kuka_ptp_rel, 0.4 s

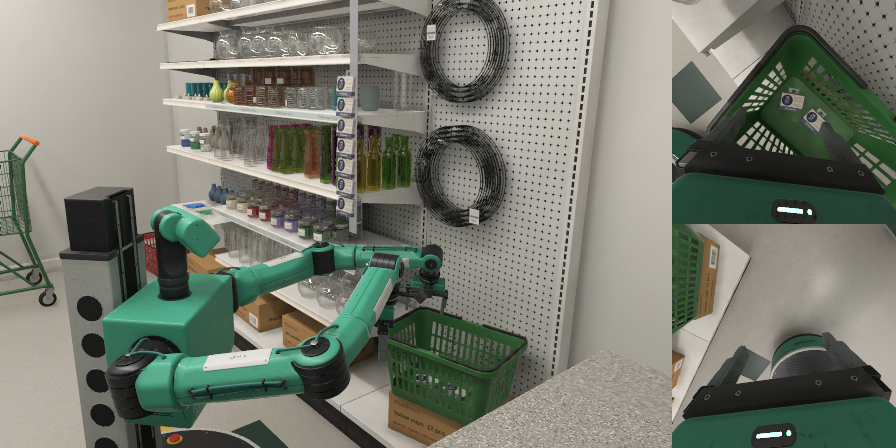R joints 101 4 -79 78 -82 104 -104, 571 87 559, 0 0 -100, 0 -100 0, 110. L joints 95 53 -91 59 77 -100 93, 683 588 449, -8 25 -97, 100 -1 -8, 110. Torso joints 193. Camera 634 -1219 1228, -14 96 -26, 99 14 0

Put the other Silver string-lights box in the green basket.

R: PTP_REL {A1 -0.03, A2 0.01, A3 -0.01, A4 -0.04, A5 -0.01, A6 -0.01, A7 -0.05}
L: PTP_REL {A1 2.23, A2 4.98, A3 1.96, A4 11.30, A5 0.88, A6 -5.30, A7 5.46}
L: GRIP(110.0)
